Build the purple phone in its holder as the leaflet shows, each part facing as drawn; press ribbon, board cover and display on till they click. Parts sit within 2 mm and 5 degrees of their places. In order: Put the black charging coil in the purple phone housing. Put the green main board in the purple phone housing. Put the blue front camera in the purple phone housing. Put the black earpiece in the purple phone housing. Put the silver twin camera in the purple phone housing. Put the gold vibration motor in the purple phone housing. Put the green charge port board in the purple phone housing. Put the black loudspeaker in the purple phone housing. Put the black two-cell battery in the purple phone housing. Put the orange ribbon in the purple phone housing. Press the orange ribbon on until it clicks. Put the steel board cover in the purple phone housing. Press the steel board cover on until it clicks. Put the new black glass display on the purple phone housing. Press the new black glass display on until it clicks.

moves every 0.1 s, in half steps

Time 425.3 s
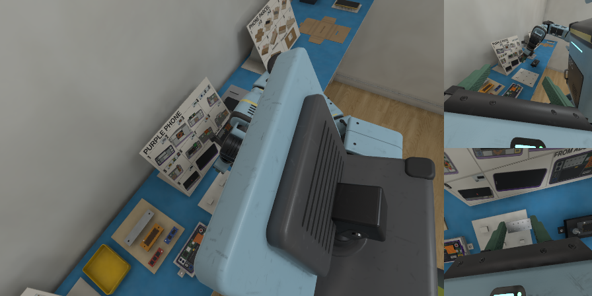C560 R478702346473594519554499584051e534635399 L453641222509515598598515488110e493695153

R457504399500500503500e400500434
R455508400e407504429
R454506401e414508423
R454508401e422510416
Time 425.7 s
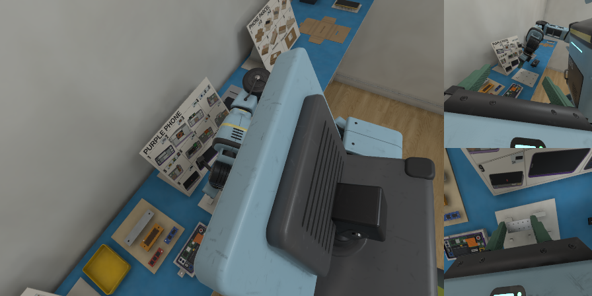C560 R468704325472594519554499584051e514636383 L453641222509515598598516488110e493694153

R452510402e430510413
R451512401e436512408
R451512401
R451508401
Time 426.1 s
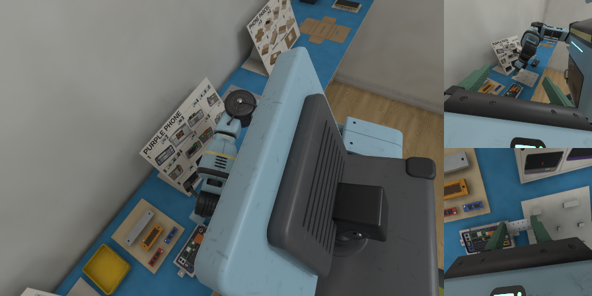C560 R458706303472594519554499584051e500638364 L453641222509515598598516488110e493694153

R452512402498498501500
R450512404
R452514405
R458526416
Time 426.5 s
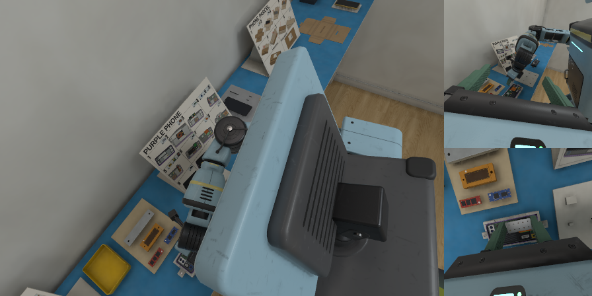C560 R447709282472594519554499584051e492643342 L453641222509515598598516488110e493694153

R466542432500500503500
R480554462
R491556489
R497540503
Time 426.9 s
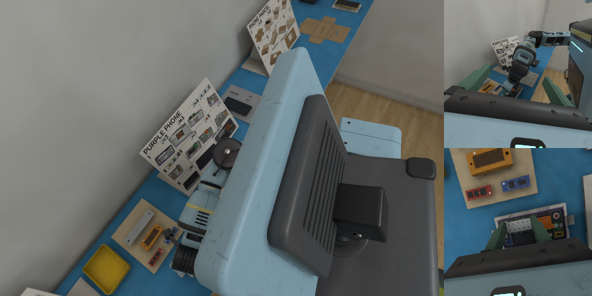C560 R443717272471594519554500584051e491650330 L453641222509515598598516488110e493694153

R500522503
R498508501
hold
hold
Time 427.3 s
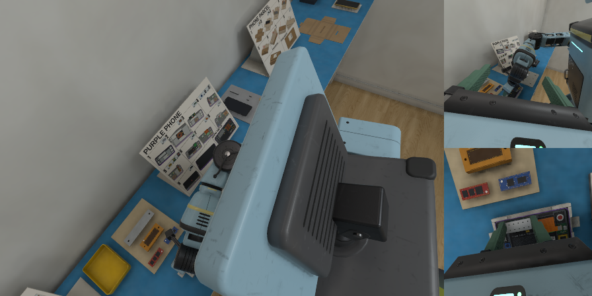C560 R442722273471594519554500584051e491651330 L453641222509515598598516488110e493694153

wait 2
R501504502
R500506503
R498506501
R500504500
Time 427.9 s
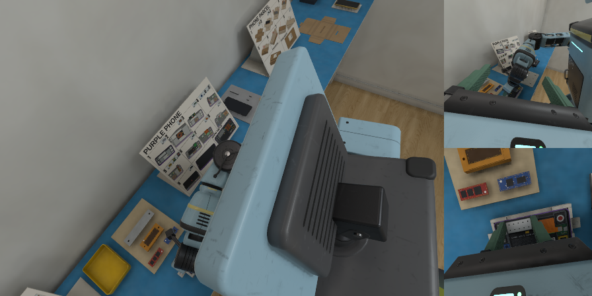C560 R442723273471594519554500584051e491652330 L453641222509515598598516488110e493694153

hold
R500502500501500502500
hold
hold
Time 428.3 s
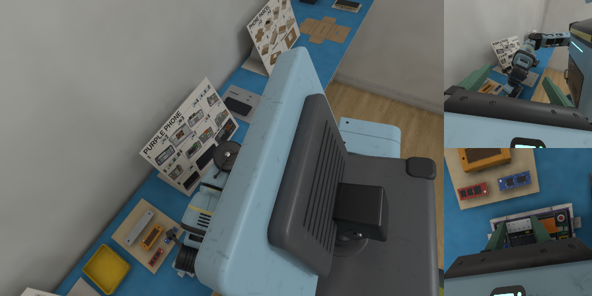C560 R442723273470594519554500584051e491652330 L453641222509515598598516488110e493694153

R500500500500500500504
hold
R500498500
R500494500
R498494501
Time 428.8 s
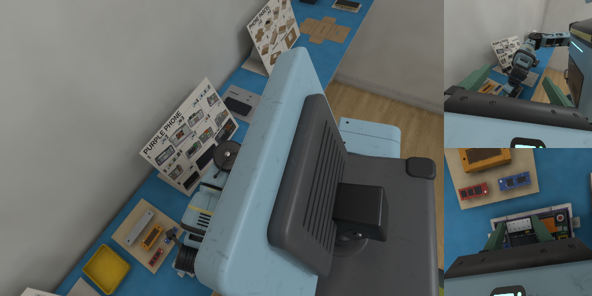C560 R442722273470594519554500584055e491652330 L453641222509515598598516488110e493694153

hold
R500500500
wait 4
R500500500500500500472
hold
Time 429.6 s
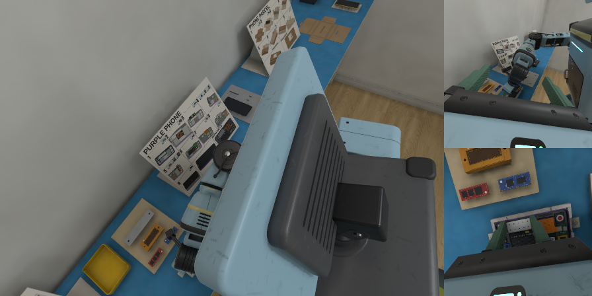C560 R442722273470594519554500584041e491652330 L453641222509515598598516488110e493694153

hold
hold
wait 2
R500502500
R497504500
